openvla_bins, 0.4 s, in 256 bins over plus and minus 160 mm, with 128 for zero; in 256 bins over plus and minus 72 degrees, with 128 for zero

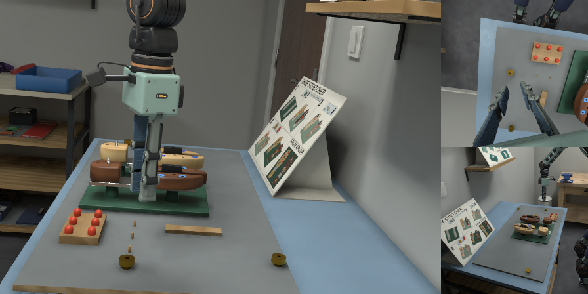R -124 59 830, -11 96 25, -46 -27 84, 32. Base. Camera 1229, 10 -96 -25

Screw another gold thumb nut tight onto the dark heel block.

128 128 128 128 128 128 59 128 105 128
